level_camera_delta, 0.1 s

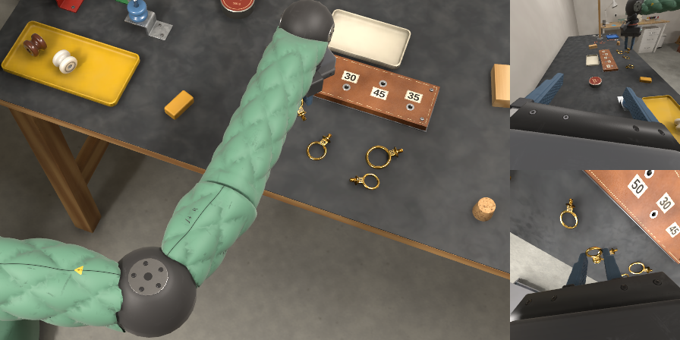R 71 1192 747, -2 100 -6, 87 5 50, 29. L -295 1068 1158, 89 24 -39, -45 29 -85, 110. Camera 1301, -1 89 45, 100 1 0

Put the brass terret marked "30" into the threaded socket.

R527502520532509513471 L500500500500500500500
